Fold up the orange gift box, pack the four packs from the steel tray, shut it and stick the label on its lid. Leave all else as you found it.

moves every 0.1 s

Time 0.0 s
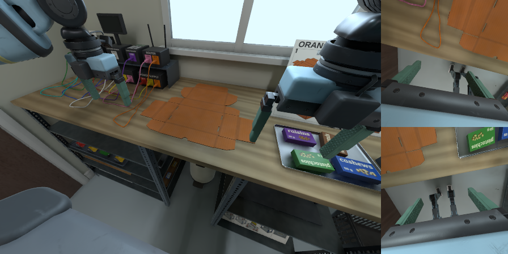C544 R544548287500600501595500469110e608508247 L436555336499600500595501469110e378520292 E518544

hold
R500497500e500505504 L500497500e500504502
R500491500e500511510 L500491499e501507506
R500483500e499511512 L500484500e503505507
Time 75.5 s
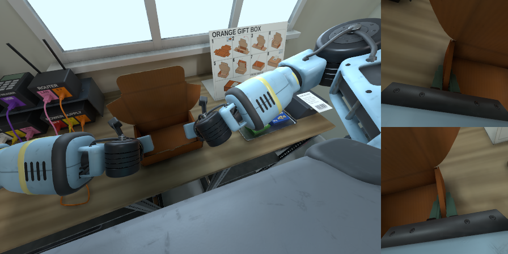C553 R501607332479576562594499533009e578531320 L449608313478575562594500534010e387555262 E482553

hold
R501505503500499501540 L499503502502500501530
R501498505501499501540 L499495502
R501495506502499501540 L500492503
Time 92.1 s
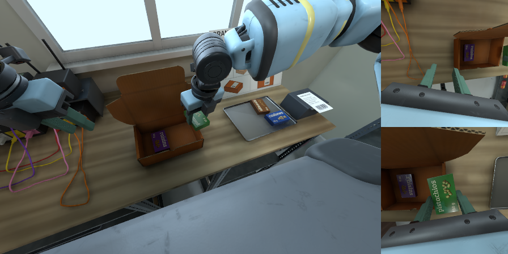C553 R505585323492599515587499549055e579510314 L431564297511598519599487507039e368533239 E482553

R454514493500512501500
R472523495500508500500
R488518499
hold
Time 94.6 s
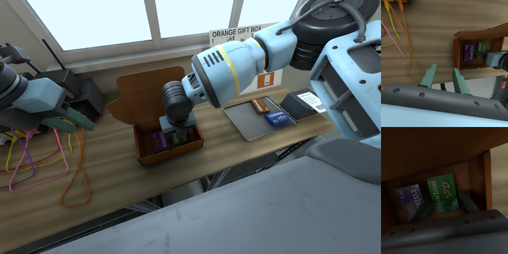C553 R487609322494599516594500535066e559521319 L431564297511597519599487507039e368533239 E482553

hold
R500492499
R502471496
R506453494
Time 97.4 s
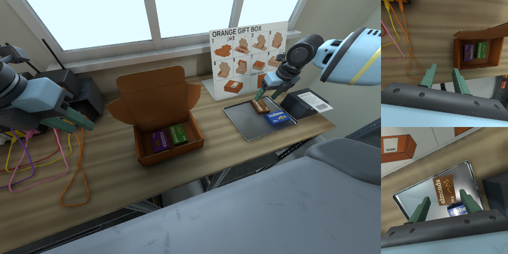C553 R583596362498599517599500516072e627533290 L431564297511597519599487507039e368533239 E482553

R500524501
R500519500
R500516499
R500510500
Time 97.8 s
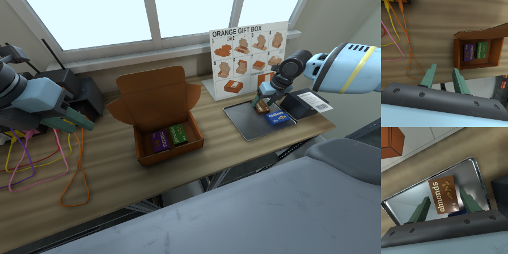C553 R583607362498598517599500515072e627535291 L431564297511597519599487507039e368533239 E482553

hold
hold
hold
R500499500500500500481
R500500500
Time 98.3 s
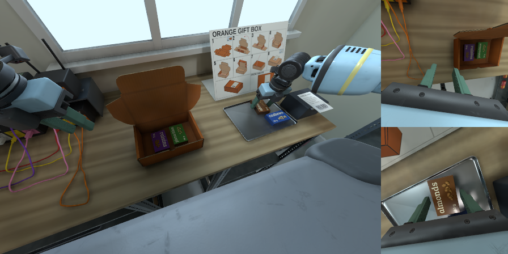C553 R583608362498598517599500515068e626535291 L431564297511597519599487507039e368533239 E482553

R500500500
hold
hold
R500500500500500500496
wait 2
R500479500
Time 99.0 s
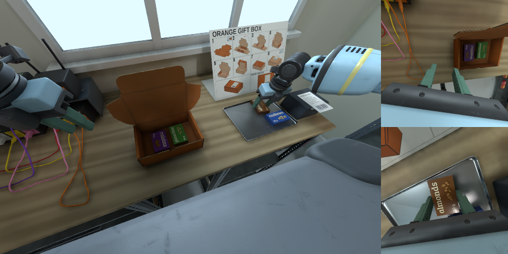C553 R583608362498598517599500515055e627535291 L431564297511597519599487507039e368533239 E482553

R498459499
R489454493500499500500
R477462485499498500500
R462475476499497500500
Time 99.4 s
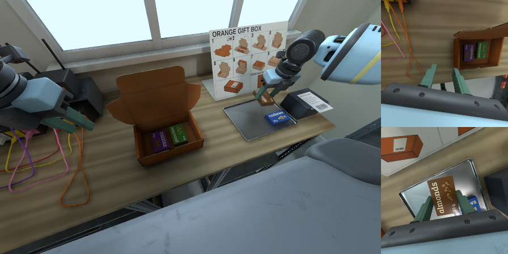C553 R579591359497598517599500516055e627532290 L431564297511597519599487507039e368533239 E482553

R450487468500496500500e491488508
R445494465500495500500
R443494464499495500500
R444495463499495500500
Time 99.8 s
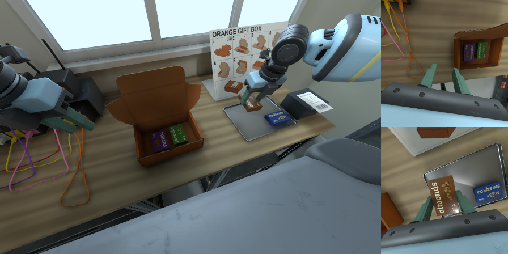C553 R556587345497599517598500522055e622527295 L431564297511597519599487507039e368533239 E482553

R444495464500495500500e472484522
R443496465500495501500e465481524
R443496467499496501500e460482525
R441497471499497501500e452484526
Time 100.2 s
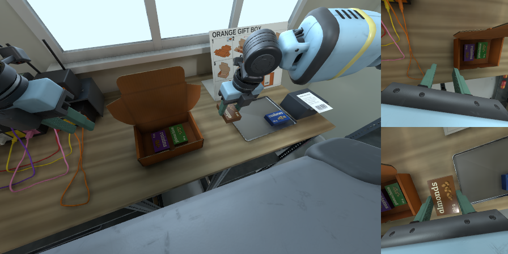C553 R531585331495598517596500529055e608520305 L431565297511597519599487507039e368533239 E482553

R439498476500497500500e445486526
R436499481500497500500e438489524
R435500484e435490519
R435501485499499501500e436492513
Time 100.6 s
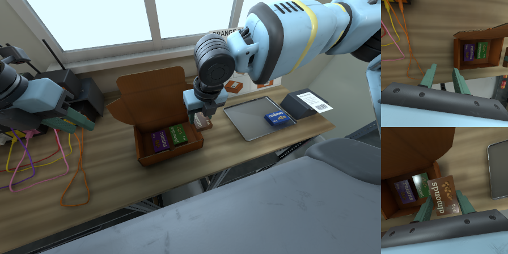C553 R507585323495599516595499532055e582515315 L431564297511597519599487507039e368533239 E482553

R435500486500498501500e435496508
R437501487e436499503
R441503487500499501500e440503499
R456514490e455510499
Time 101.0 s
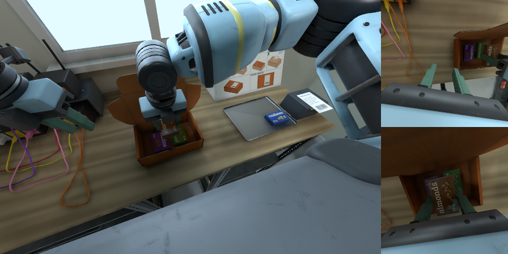C553 R477586316495599516594500534055e554514317 L431565297511598519599487507039e369533239 E482553

R472523494500499500500e470514500
R488518499e485509500
R497507501e496503500
hold
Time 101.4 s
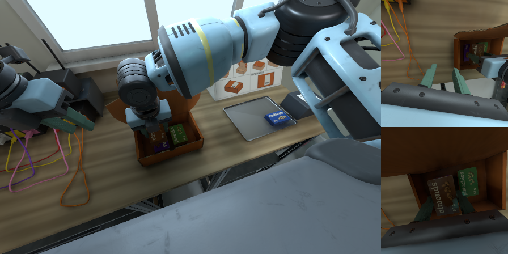C553 R469592314495599516594499535055e546518317 L431564297511597519599487507039e369533239 E482553

hold
hold
hold
R500513500
R500524501
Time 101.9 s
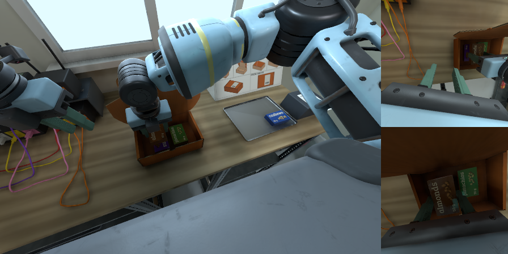C553 R469594315495599516594500535055e545519317 L431564297511597519599487507039e368533239 E482553

R500525501
R500518501
R499514500500500501500
R500511500
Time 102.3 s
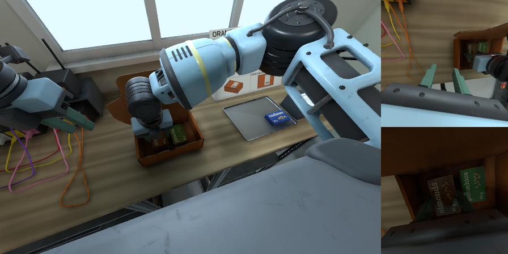C553 R469603315494599516594500535055e544524318 L431564297511597519599487507039e368533239 E482553

hold
hold
R501502500500500500511
hold
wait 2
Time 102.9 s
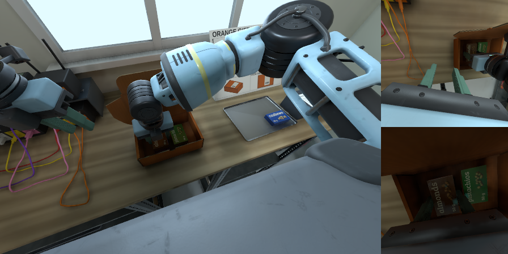C553 R469604315494599516594500535055e544525318 L431564297511597519599487507039e368533239 E482553

R500502501
hold
R500496499
R502476495e504484497
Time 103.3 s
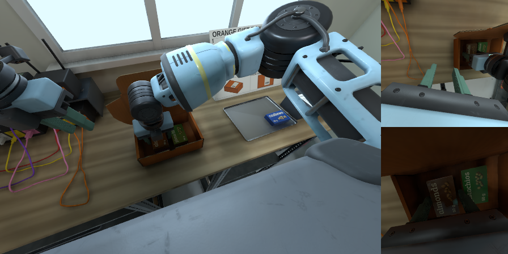C553 R469604315494599516594500535066e544525318 L431564297511597519599487507039e368533239 E482553

R507456493500499500500e510472495
R523455497500495500500
R542467502500491500500
R556482508500488500500
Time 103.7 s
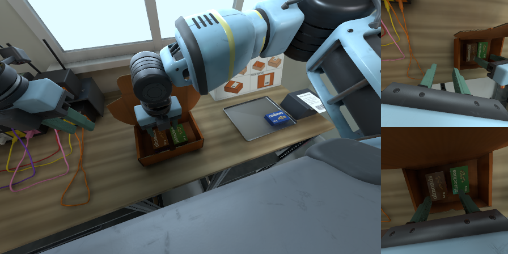C553 R479587314492598516591500541066e557515318 L431565297512597519599487507039e369534239 E482553

R565495511500486499500e570499497
R568500513500485499500e576503491
R568500513500484500500e578510484
R568501514500483500500e576515477
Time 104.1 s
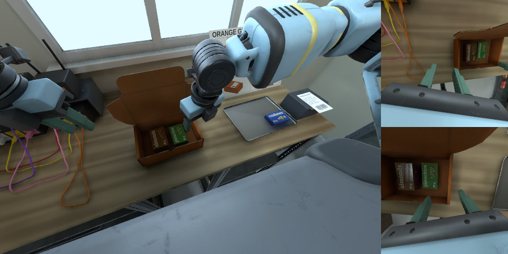C553 R507585318489598514580500560066e589517314 L431564297512597519599487507039e368533239 E482553

R568502515500482499500e572520471
R568502517500479499500e568521464
R567504518500476500500e559523460
R564505519500474500500
